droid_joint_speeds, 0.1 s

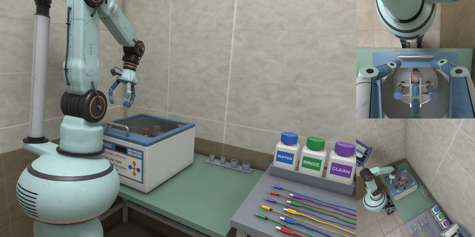R joints -10 -12 129 2 73 -51, 206 49 1081, -31 0 -95, 47 87 -15, 70, tips 0 -43 146, 37 22 147, -38 22 147. Torso joints 267. Base. Camera -602 -761 1296, 82 52 -24, 54 -84 4

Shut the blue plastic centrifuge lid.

[0.01, -0.01, -0.07, 0.00, 0.08, -0.01, 0.51, 0.000, 0.000, 0.000, 0.000, 0.000, 0.000, 0.000, 0.000, 0.000, 0.000, 0.000, 0.000, 0.00]
